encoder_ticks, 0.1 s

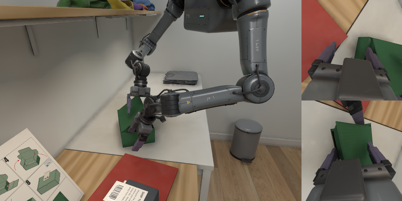R joints 32 24 -68 98 -51 -45 35, 387 37 141, 20 40 -89, 98 -5 20, 94. L joints -3 24 -20 96 -37 -46 65, 446 172 81, 40 -27 -87, -5 -96 28, 94. Torso joints 693. Base. Camera 553 844 582, -25 -87 -42, -96 28 -3
2414,2317,1279,3164,1468,1540,2441,94,2019,2326,1823,3135,1624,1522,2784,94,693,0,0,2048

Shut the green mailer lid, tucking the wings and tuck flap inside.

2405,2313,1265,3130,1509,1554,2403,94,2022,2326,1804,3128,1657,1504,2766,94,693,0,0,2048
